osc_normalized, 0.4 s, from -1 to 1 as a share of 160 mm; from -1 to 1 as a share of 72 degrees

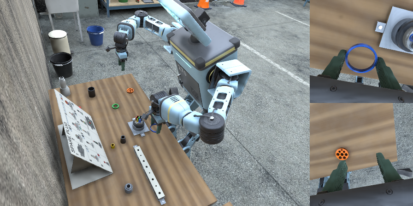R 407 -346 167, 0 0 -100, -1 -100 0, 58. L 387 179 87, 1 0 -100, 1 -100 0, 59. Base. Camera 777 828 954, -37 -64 -67, -90 42 8

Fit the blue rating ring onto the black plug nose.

[0.000, 0.000, 0.000, 0.000, 0.000, 0.000, -0.06, 0.248, -0.421, 0.148, 0.000, 0.000, 0.000, -0.03, 0.000, 0.000, 0.000]
